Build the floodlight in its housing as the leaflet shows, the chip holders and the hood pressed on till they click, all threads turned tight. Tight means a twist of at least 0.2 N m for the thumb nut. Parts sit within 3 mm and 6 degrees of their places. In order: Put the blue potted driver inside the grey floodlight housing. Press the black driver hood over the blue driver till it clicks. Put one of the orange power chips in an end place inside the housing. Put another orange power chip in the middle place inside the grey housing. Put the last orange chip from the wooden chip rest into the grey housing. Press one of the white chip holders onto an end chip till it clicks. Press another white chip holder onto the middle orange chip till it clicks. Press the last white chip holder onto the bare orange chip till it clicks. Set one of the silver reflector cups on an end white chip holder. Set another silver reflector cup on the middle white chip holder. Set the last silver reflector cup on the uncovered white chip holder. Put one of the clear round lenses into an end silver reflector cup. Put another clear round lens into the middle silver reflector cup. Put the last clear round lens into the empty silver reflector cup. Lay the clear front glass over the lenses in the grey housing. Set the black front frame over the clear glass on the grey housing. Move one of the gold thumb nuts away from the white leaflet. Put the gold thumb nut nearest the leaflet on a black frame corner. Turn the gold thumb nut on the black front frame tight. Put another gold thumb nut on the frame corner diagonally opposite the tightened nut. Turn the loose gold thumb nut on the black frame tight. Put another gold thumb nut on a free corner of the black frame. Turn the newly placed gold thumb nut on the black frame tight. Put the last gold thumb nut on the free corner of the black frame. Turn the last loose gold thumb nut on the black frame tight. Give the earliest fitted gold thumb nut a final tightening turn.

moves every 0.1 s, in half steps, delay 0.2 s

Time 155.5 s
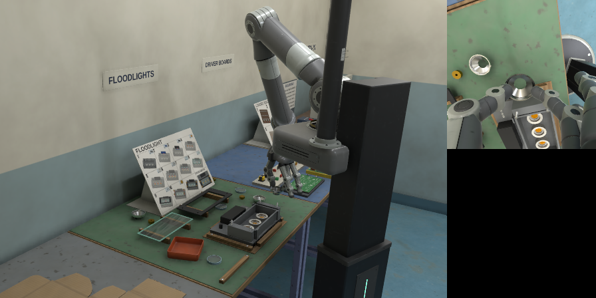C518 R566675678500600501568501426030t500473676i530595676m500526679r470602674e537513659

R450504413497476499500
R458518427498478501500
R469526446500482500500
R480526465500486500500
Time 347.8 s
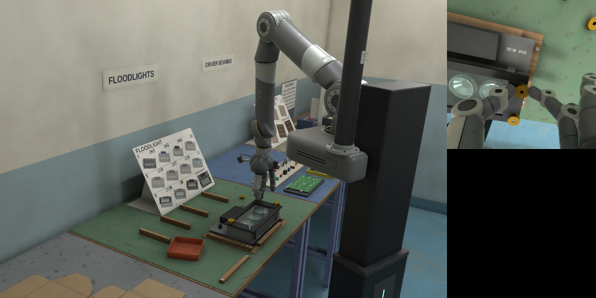C518 R547682667501600500536500593019t500478676i530605672m500520678r470594677e548515650

Rt500499500i500501500m500501500r500500501
Rt500498500i500502499m500503500r500499501
Rt500497500m500504500
Rt500497500r500499500
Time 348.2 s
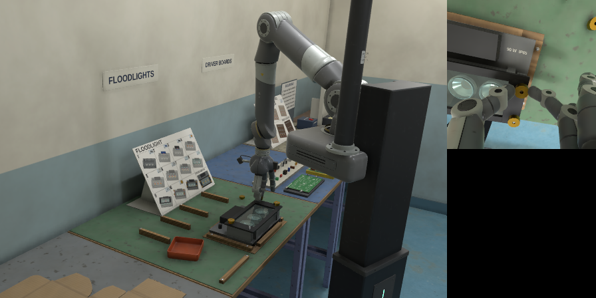C518 R547683667501600500536500593021t500477676i530603673m500521678r470596676e548516651

Ri500501499r500502499
Ri500501499
R500498500i500509494r500514493
R501488502t500499500i500516489r500517491
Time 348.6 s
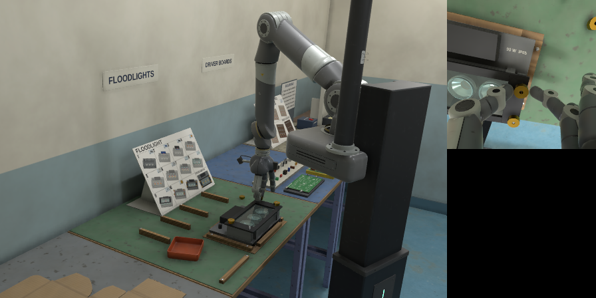C518 R547683667501600500536500593027t500474676i530604673m500525678r470595677e548516651

R502478504500492500500t500505500i500521484m500496500r500527482
R501484502500452500500t500506500m500495500
R501498502500406500500
R499502503500386500500t500502499m500498499
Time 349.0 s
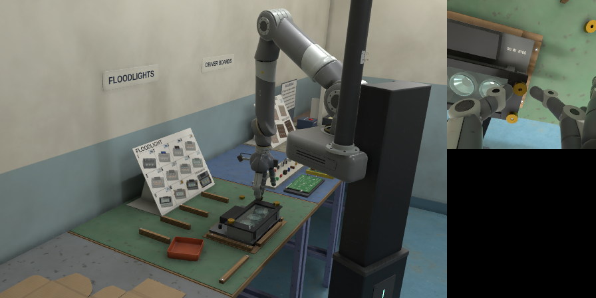C518 R547680668501600500529500596025t500475676i530619662m500523678r470616664e548514649

R498500501499384498500t500508497i500498502m500489496r500500499
R497500497497384499500t500503499i500500499m500496499r500501498
R498500496498384501500t500508498i500496503m500489497r500499501
R502500499500384500500t500511496i500494505m500486494r500497502
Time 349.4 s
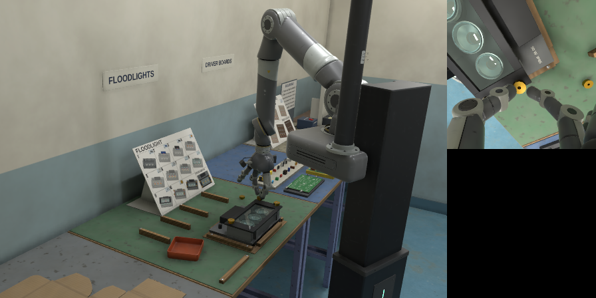C518 R547680668501600500447500585012t500481675i530624658m500516676r470622660e551513652

R500500500500384500500t500501501i500504496m500501502r500505495
R498500496500384500500t500500502m500508504r500505495
R498500496500384500500t500497501i500507494m500505503r500504497
R502500499499386498500t500505498i500503497m500492497r500497503
